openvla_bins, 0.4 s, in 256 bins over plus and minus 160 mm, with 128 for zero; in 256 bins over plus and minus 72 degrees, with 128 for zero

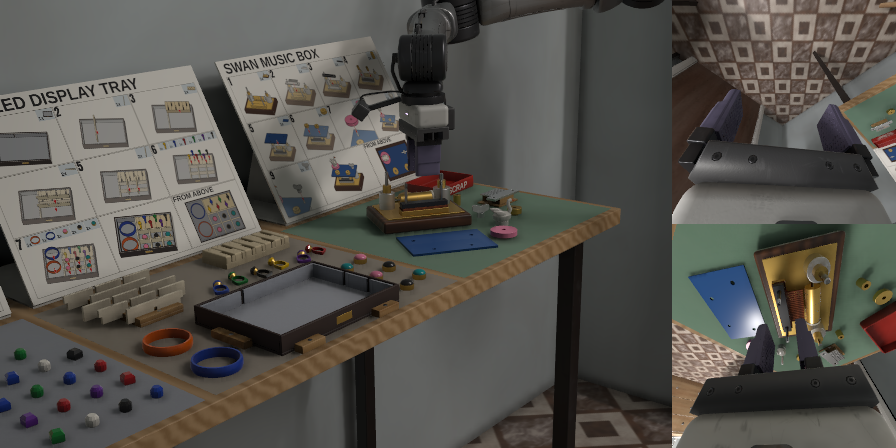R 141 -95 1583, 3 95 30, -24 -28 93, 29. L 705 -198 1423, 3 96 29, -99 -1 14, 94. Base. Camera 479, -3 -96 -29

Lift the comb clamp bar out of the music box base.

128 141 132 128 128 128 78 128 128 128 128 128 128 255 128 128 128
